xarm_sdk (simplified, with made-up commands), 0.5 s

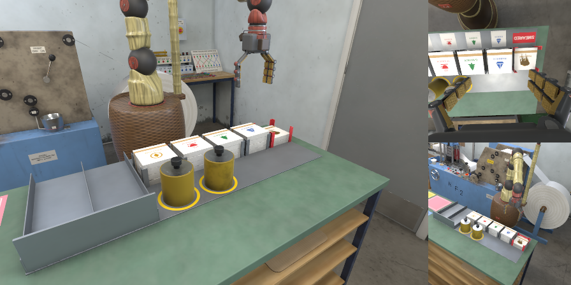R 493 277 265, 0 0 -100, 0 100 0, 132. Base. Camera 1180 -327 456, -76 48 -43, 53 85 1
arm.set_servo_cartesian([493.2, 277.0, 265.0, 180.0, -0.1, 179.9])
arm.set_gripper_position(850)
base.move(0.0, 0.0, 0.0)

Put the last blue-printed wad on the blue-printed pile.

finish()
